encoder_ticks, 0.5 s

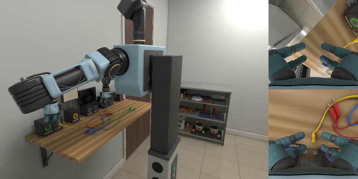R joints 91 44 -123 93 -91 58 129, 474 -232 38, 0 0 -100, -17 98 0, 35, tips 19 -26 110, 19 25 110, -19 25 110, -19 -25 110. L joints 34 70 -50 121 -111 86 1, 383 290 101, 0 0 -100, 71 -70 0, 33, tips 19 25 109, 19 -25 109, -19 -24 109, -19 25 109. Torso joints 845. Base. Camera -341 734 472, 49 -85 -22, -87 -50 0
3086,2548,647,3110,1013,2706,3521,35,19,-26,110,19,25,110,-19,25,110,-19,-25,110,2437,2849,1478,3429,781,3031,2055,33,19,25,109,19,-25,109,-19,-24,109,-19,25,109,845,0,0,2048

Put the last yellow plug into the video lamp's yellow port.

3023,2515,639,3062,986,2655,3601,40,19,-28,112,19,28,112,-19,28,112,-19,-28,112,2437,2849,1478,3429,781,3031,2055,34,19,25,109,19,-25,109,-19,-24,109,-19,25,109,845,0,0,2048
